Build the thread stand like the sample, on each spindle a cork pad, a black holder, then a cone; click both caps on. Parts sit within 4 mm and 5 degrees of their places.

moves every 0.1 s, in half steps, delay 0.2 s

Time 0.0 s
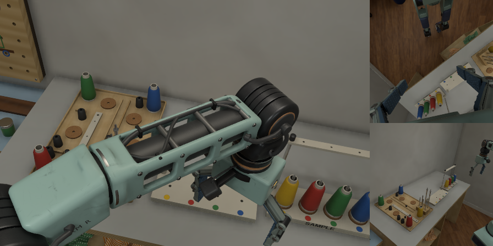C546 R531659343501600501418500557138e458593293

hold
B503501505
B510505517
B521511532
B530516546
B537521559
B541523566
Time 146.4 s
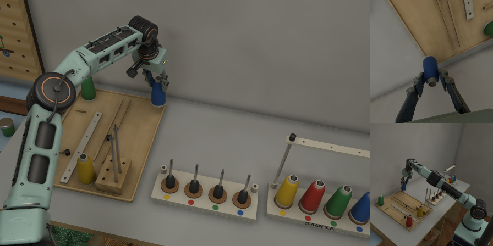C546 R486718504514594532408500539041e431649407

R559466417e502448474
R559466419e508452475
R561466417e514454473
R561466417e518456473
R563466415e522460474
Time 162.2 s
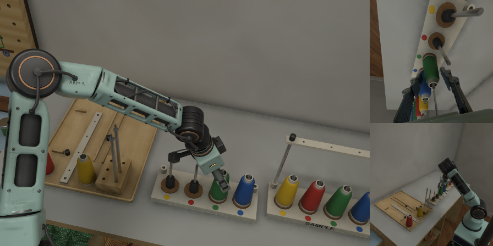C546 R536727416538591516461500592056e433623392

R496426504e475486486
R487416507498500502500
R464422519498498504500
R445434531497498506500
R428450540497498506500e447500489
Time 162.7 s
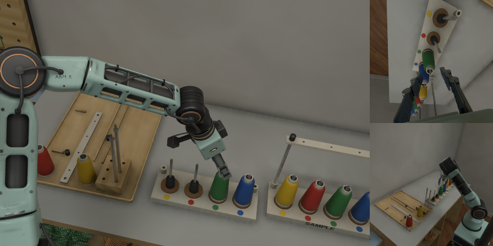C546 R534710417537592515461500592056e428619388

R420462545495498508500e445506491
R414470549495496508500e449506490
R407472550495496508500e449506490
R407472552497496510500e455506490
R405472554497498510500
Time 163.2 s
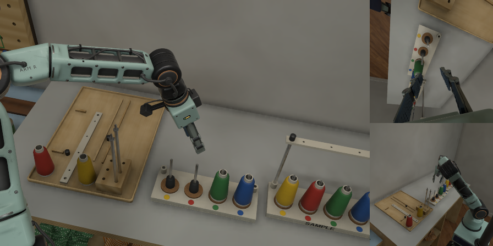C546 R513698429531594514458501591056e414618384

R406474548495498510500
R404476546495496510503
R398480542497496510500e465506487
R395486533497496510500e461508485
R394494523495496510500e463506481
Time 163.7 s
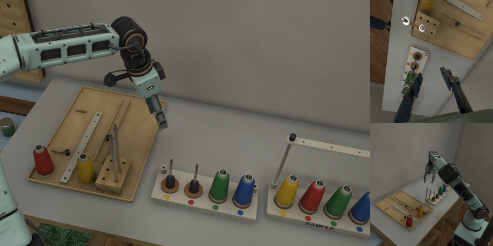C546 R486691442523597511455501590059e403620380

R390498515495496510500e462502475
R389504507495496510500e460502471
R388510498495496510500e461502469
R390516491495496510500e459502464
R395518485495496510500e459502462
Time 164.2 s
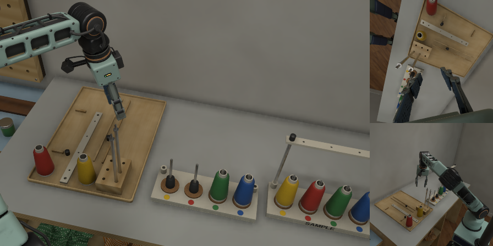C546 R456690446515599507452501588059e391621374

R393522479495496510500e461502461
R391526479495496510500e461504459
R393530479495498510500e463508461
R397536479495498510503e467510465
R403546480495496508500e468514469
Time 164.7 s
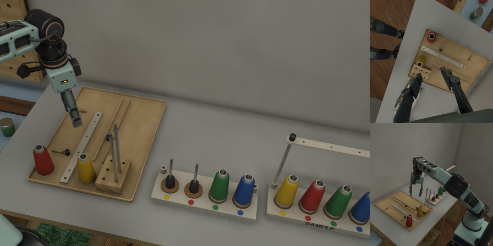C546 R427696441507600504449500586059e380622363

R411556480495496508500e468520475
R429566486
R453570492498500504500
R474560496
R490542497
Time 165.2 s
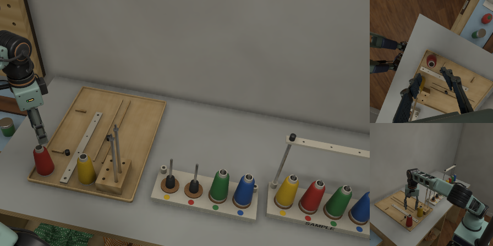C546 R404711436502600500447501585062e370627356

R498520498
hold
hold
hold
R500516500
R500536500e493516509
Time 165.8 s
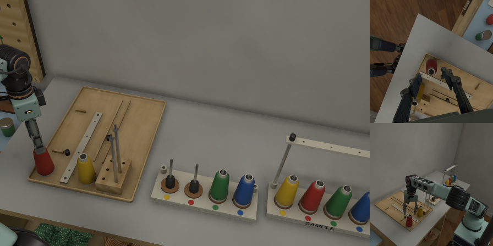C546 R401719435501600500447501585062e368630356

R500546502e491522513
R500546500e493520511
R500544500e493518509
R500534500e495514508
R500518500e497508506
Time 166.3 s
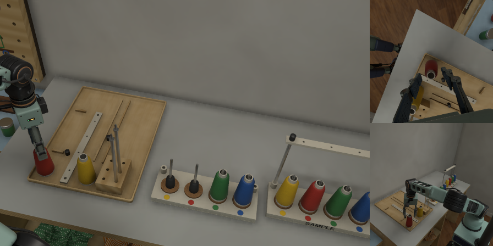C546 R401728435501600499447501585062e367634359

R500506500e498502500
hold
R500500500500500502473
hold
hold
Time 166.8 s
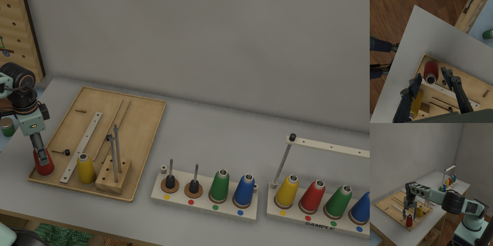C546 R401733435501600500447501585062e366636360

hold
hold
hold
hold
hold
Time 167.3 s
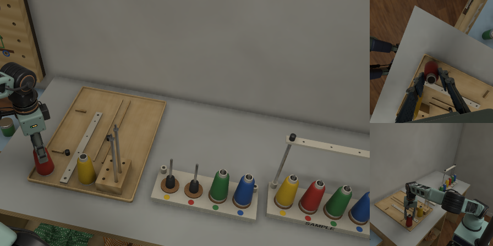C546 R401732435500600500447500585041e367636360

R502478500
R506452501
R522428506e515474493
R541416512e524472504
R565422518
R582434523
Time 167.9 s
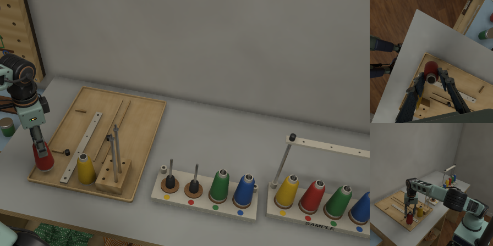C546 R403723436500600500447500585041e368632359

R592452526
R598462526e548490550
R602470527e548496552
R602476527502502498500e554498553
R604476523e560496549
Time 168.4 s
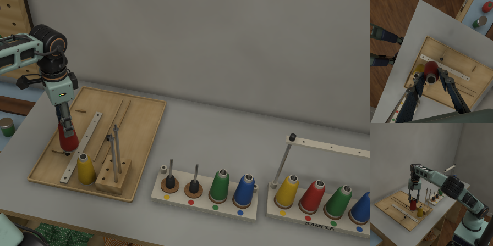C546 R426707442499600499447500585041e381625368

R607476517e562496547
R606476509e563494541
R604476499500502500500e563494535
R603476489e562492527
R606474479e562490521
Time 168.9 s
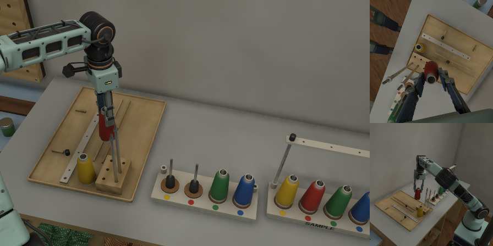C546 R457700448500600500448500586041e401624384

R603474471e559490515
R600476462e555488509
R594478456e554488505
R593478450500502498500e552488502
R591478445e554488501
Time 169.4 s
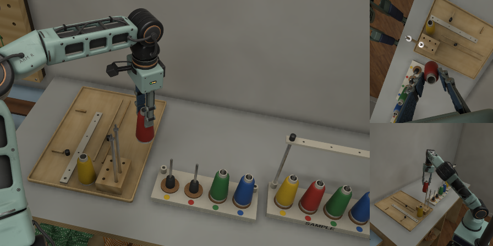C546 R483693442499600500449500586041e414622388

R589478447500502500500e556490501
R578480454e552494500
R565484463e544496500
R555490467e538498501
R551496470e534500501
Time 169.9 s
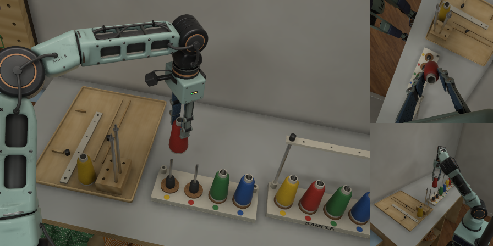C546 R507688428499600500450500587041e430619388

R538506479e526504502
R525514486
R513510493
hold
R500500500
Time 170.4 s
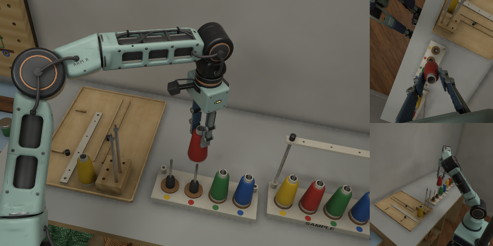C546 R519688421500600500450500587041e438619388

hold
R500504500
R498520500
R498538498
R498550500
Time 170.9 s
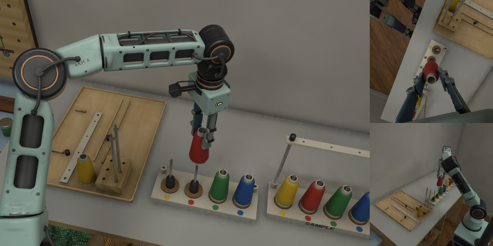C546 R520689421500600500450500587041e439619389

R500558500e495518516
R500568500e494524520
R500580500e498526522
R500582500e500526520
R500582500e502526520
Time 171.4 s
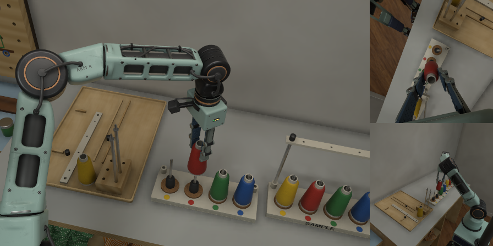C546 R519703421500600500450500587041e438624392

R500570498e502524518
R500554498e503520512
R498538500e501514508
R500524500500500500515e499510506
R500512500
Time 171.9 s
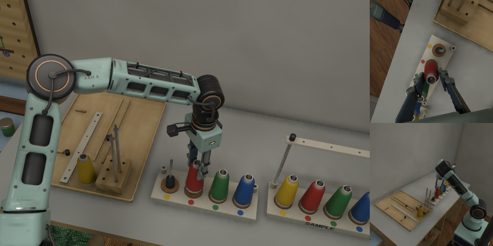C546 R520723421500600500450500587041e439630397

hold
hold
hold
hold
R500476500
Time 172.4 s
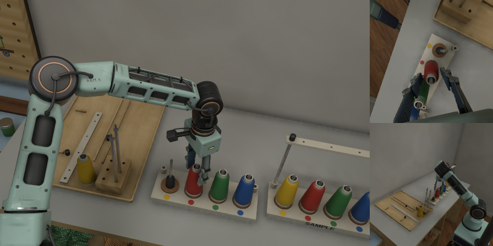C546 R520727421500600500450500587056e439632398

R500452500
R496428500
R492412501e484468477
R474408504500500500500e470466473
R451408506e457462468
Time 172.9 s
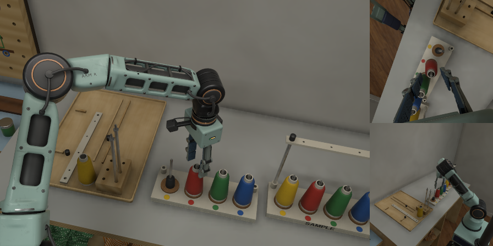C546 R519715421500600500450500587056e438628395

R431418506500498500500e443462465
R417430509e435466462
R411444510498496502500e435472460
R405450510498496502503e433476458
R401456510e431480458
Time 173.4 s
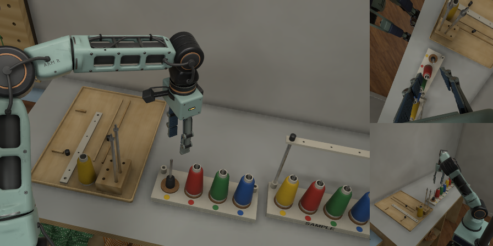C546 R502693423501600500449500586056e425618386

R397462511500498502500e431484456
R397470511500496502500e435492458
R397474513
R393482513498496502500
R395494511
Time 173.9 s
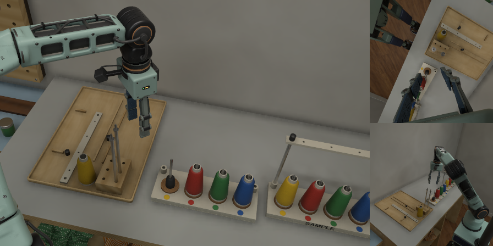C546 R472681426500600501446500584059e402612371

R397514513500496500503e438514469
R399534511500496500500e438522475
R411558510e447526481
R431578508500498502500e457528490
R451594506e466530501
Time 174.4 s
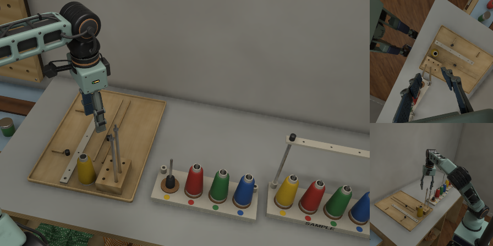C546 R446685428501600500444501583062e389615364

R466600503e473530510
R480598500e479530516
R490586501e484528519
R496562500
R500542500500498500500
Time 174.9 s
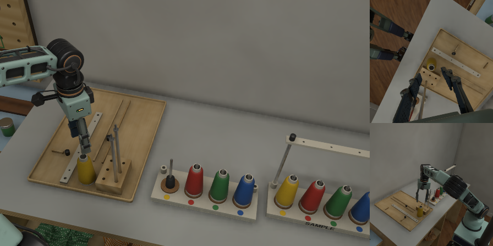C546 R436711429500600500443500582062e379623364

R500518500
hold
hold
hold
R502518500
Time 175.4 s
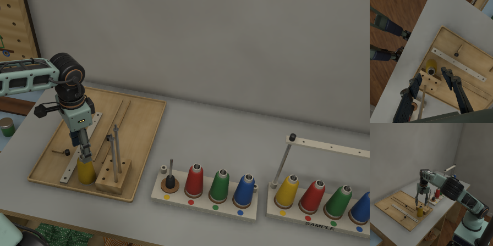C546 R435719429500600500442500582062e378627367

R500536500
R500546500
R500548500e495522516
R500544500e493522515
R500534500e495516512
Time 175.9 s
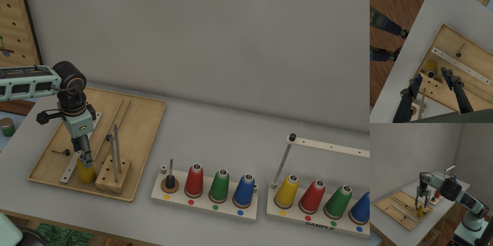C546 R436726429500600499442500582062e378628369

R500518498
hold
R500500500
R500500502500500500473
hold
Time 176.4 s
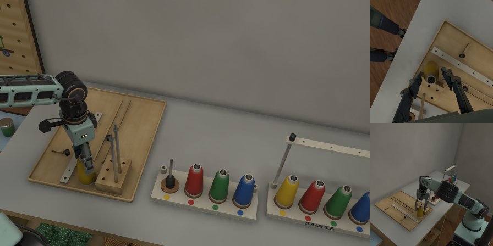C546 R436732429500600500442500582062e377632372

hold
hold
hold
hold
hold
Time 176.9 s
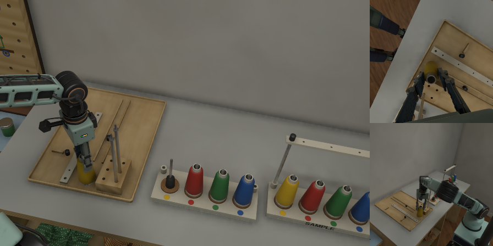C546 R436732429500600500442500582041e377632372

hold
R500478500
R502454500
R507426507
R517408517e517474489
R526402530e526478504
R535410539500502500500e537482519
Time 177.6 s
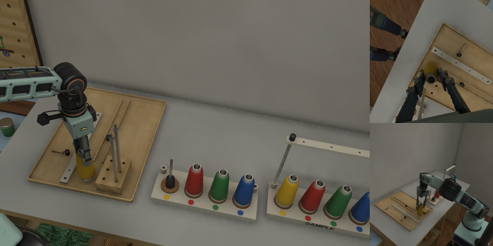C546 R437720430500600500442500582041e380626368

R546418548e547486534
R556424553e557492543
R566434548500502500500e562494545
R577438537e567492544
R589450512502502500500e565488534
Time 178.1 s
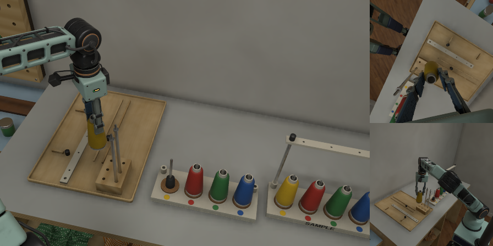C546 R448697442500600499443501582041e393623378

R597464490e560486521
R597474470502502500500e555486513
R596482458e549486508
R593490448e546486506
R585496447e542486504
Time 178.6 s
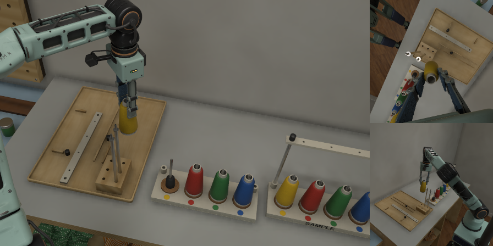C546 R471687443500600500445500583041e407621383

R572498454500502498500e536490503
R562500459e532494503
R551502466e528496502
R545506470e528498504
R536514477e522500506
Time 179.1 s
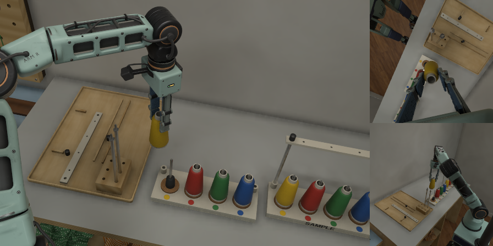C546 R493685430500600500446500584041e418617384

R523518486e511502507
R511512493
hold
hold
R500520498
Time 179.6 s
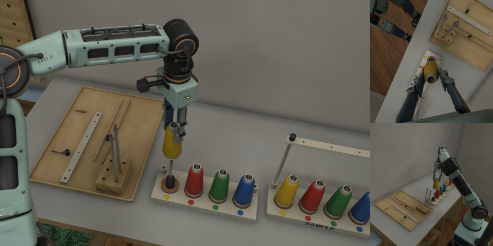C546 R501688424500600500446500584041e422617386

R500540498
R500552500
R500558500e497520516
R500570498e496524520
R498580500e498526522
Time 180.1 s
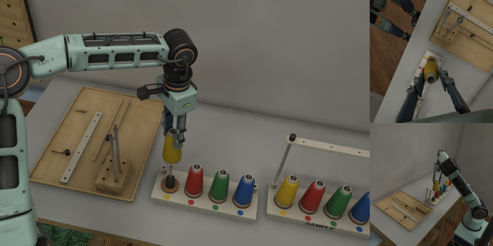C546 R501696424500600500446500584041e422619387

R500582500e502526524
R500582500e504528524
R500568500e504524518
R498552498e503520514
R500536498
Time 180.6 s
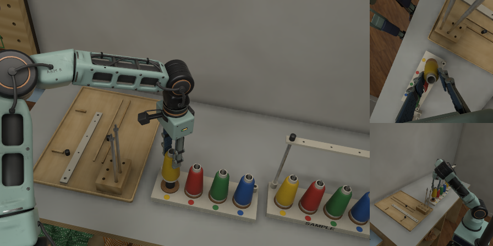C546 R501717424500600500446500584041e422626393

R500524500500500500515
R500512500
hold
hold
hold
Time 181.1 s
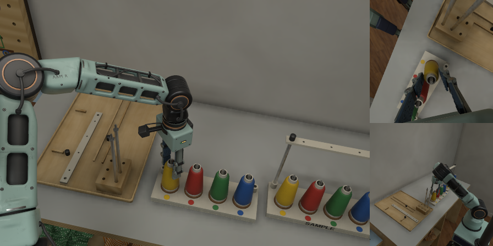C546 R501727424500600500446500584054e423630396

hold
R500478500
R498452500
R496428500e492474479
R492414499500500500495e486470475
R476406498502494498500e469462461
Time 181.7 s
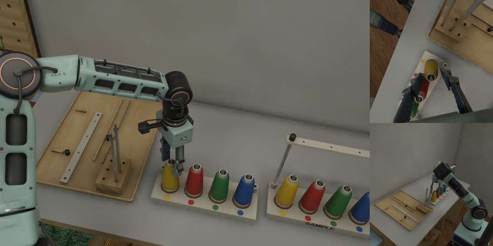C546 R501722424500600500446500584056e422627394

R456408496503490494492
R434416494505486492500
R420426495507482493492
R414438495507480491500e420472423
R410446494507480491493e418484423
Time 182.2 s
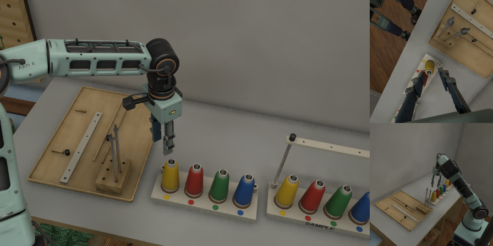C546 R492697423504600503440500580045e412616381

R416458495507482493500e432490430
R428468494504484494496
R440476497504486494500
R444484497504488496500
R456498498504490496500
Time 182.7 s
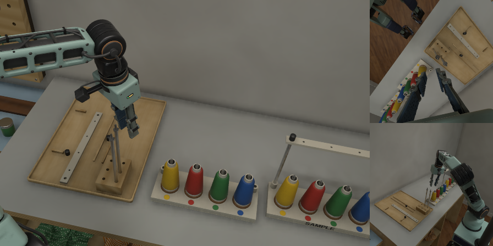C546 R470683421511599512427500569028e392611361

R472508500502494498500
R486508499500496500500
R496504500500498500497
R500500500500500500500
hold
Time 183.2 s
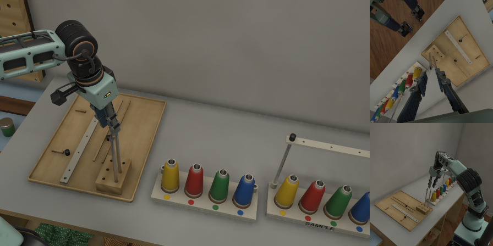C546 R459683421513598516422500563028e384612352

hold
hold
R500512500
R500522500
R500530500
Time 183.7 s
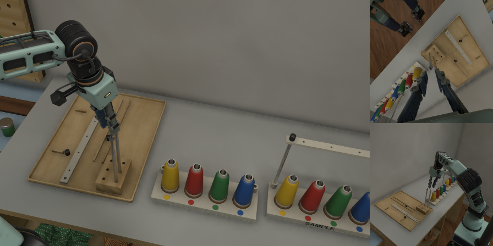C546 R459683421513598516422500563025e384612352

R500530500
R500526500
R500520500
R500512500
hold
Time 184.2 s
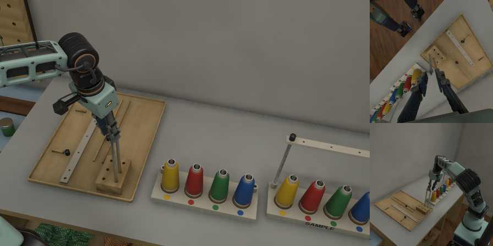C546 R459690421513598516422500563025e384613353

hold
R498500500500500500475
hold
R500500500
hold
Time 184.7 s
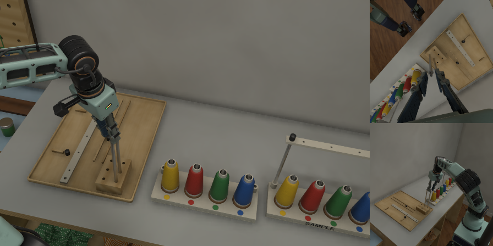C546 R459691421513598516422501563022e384613353

hold
hold
hold
hold
R500478500e498502500
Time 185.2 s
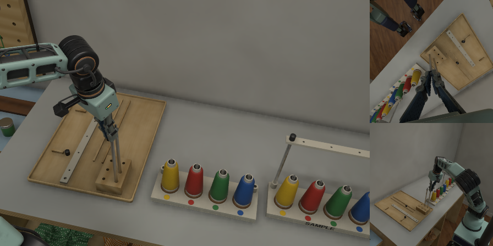C546 R459691421513598516422501563005e384613353

R500456500e500498498
R500444500e504494494
R502438500e509490493
R512428505e518486500
R525422510500502500500e529484509
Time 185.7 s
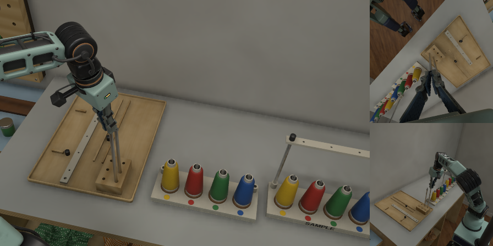C546 R459682421513598516422501563005e384613352

R546426520500504500500e548480524
R564436526500504500500e563478535
R582448531500504500500e575480544
R592458532502506500500e578486551
R600470529502506500500e580494551
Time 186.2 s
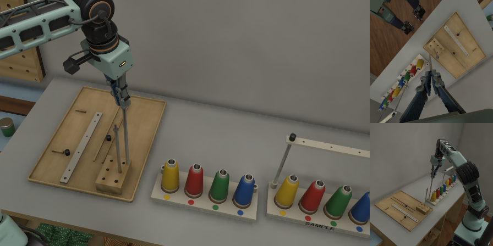C546 R473661427514598514424501565005e399607360

R607478521502506498500e582500549
R609490513502506498500e578506547
R612500505502508498500e578510545
R612512500502508498500e579514541
R613518494502506498500e577518537
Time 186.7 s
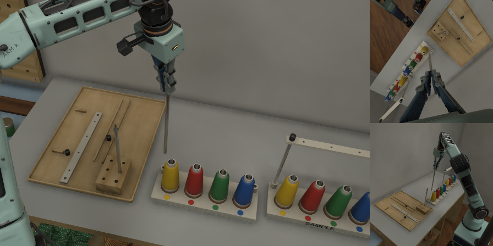C546 R499656432514598514428501569005e417607371

R609524489502506498500e578522533
R608528485502506498500e578526529
R608530485500506498500e580528527
R608530485500506498500e585530521
R606530485502508498500e587534515
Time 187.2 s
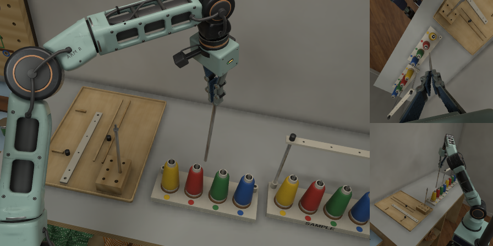C546 R529662429515598513432500573005e440613381

R602530485502506498500
R585524487500504498500
R571522492500504498500
R559522493500504498500
R553524492502504498500
